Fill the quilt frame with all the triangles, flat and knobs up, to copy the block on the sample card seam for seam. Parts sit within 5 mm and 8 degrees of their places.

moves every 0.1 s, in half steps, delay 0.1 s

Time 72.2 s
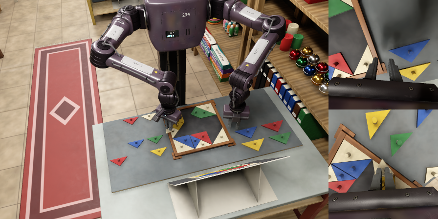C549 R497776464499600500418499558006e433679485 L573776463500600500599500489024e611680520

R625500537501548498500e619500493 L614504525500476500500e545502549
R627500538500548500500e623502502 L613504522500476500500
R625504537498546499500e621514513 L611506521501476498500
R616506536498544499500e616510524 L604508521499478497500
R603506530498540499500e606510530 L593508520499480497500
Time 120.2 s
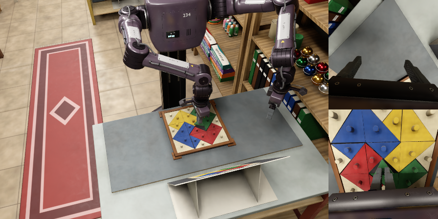C549 R532779474499600500473500596006e464681484 L613755467500600500448500415100e621660538

Le496506495
Re505504503
hold
R500494500500500500500
hold
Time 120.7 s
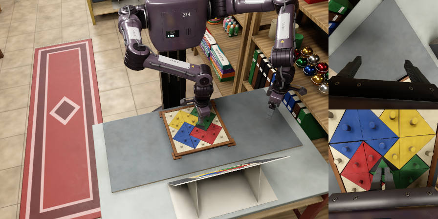C549 R532779475500600499476501597006e464682484 L612754467500600500448500415100e621660538

R496502502
R498512503
R499520502
R499520502
R497516501
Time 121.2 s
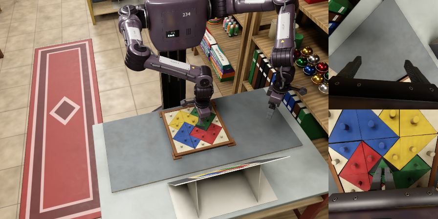C549 R533781475500600500476500597006e465683484 L612754467500600500448500415100e621660538

R497508501
R499504502
R499502502
R496502502500500500518
hold
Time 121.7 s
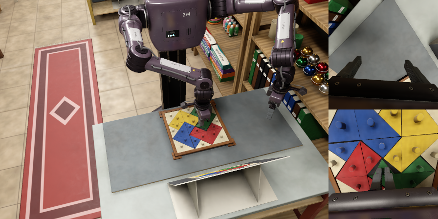C549 R533784475500600500476500597006e465685484 L612755467500600500448500415100e621660538

hold
R499498502
hold
hold
R497494501
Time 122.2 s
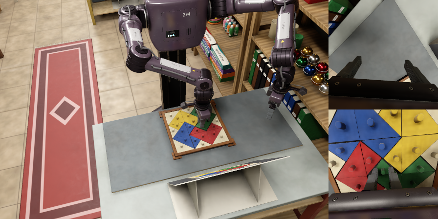C549 R533785475500600500476500597024e465685484 L612754467500600500448500415100e621660538

R497478501
R493460500e498474499 Le495504492
R474464489
R450474474
R425476459
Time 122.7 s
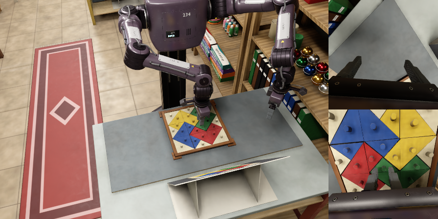C549 R531778473500600500476500597024e463681483 L612755467500600500448500415100e621660538

R406472447500500500540
R394468443500500500540
R389466439502500501540e422470509
R388464438500500500540
R389464439500500500540
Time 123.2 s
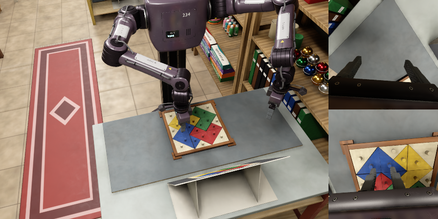C549 R505771459500600500476500597040e441674484 L612754467500600500448500415100e621660538

R389466439500500500540
R389466437499500502531
R389466437e461478518
R389466439
R397466442
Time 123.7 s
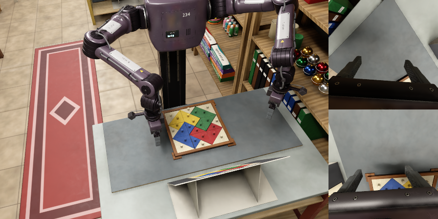C549 R475761441500600500476500597100e423668489 L612754467500600500448500415100e621660538

R407470448
R428478461
R450484474
R472490488
hold
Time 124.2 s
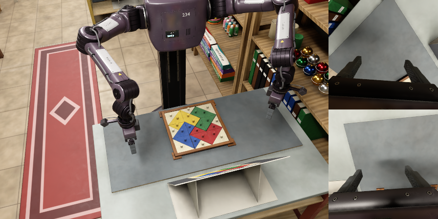C549 R453755428500600500476500597100e418666492 L612754467500600500448500415100e621660538

hold
hold
hold
hold
R501500503
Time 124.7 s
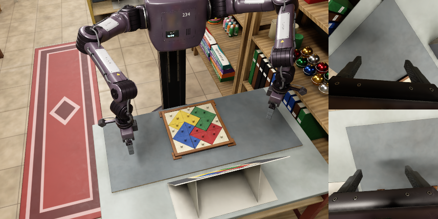C549 R452754427500600500476500597100e418666492 L612754467500600500448500415100e621660538

hold
hold
hold
hold
hold
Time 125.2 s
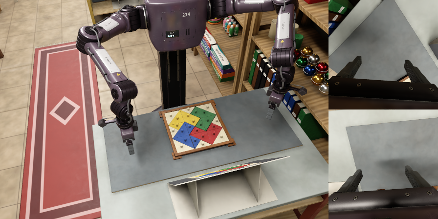C549 R452754427500600500476500597100e418666492 L612754467500600500448500415100e621660538

done
